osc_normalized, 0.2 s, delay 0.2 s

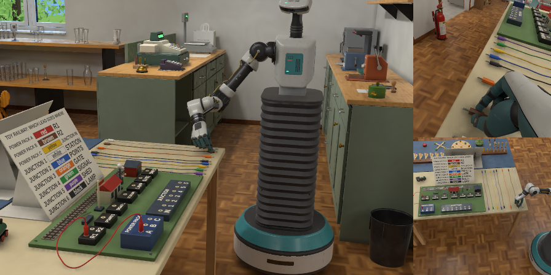R 514 -343 775, 0 42 -91, 100 0 0, 1, tips 16 34 125, 16 55 126, 6 44 70, -10 40 62, -21 40 56. Base. Camera 2615 44 1416, -95 -18 -26, -20 98 2

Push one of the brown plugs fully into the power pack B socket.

[0.000, 0.120, 0.006, 0.000, 0.000, 0.000, 1.00, 0.000, 0.000, 0.000, 0.006, -0.004, -0.002, 0.000, 0.000, -0.012, 0.000, 0.000, 0.000, -0.002, 0.005, -0.008, 0.000, 0.000, 0.000]
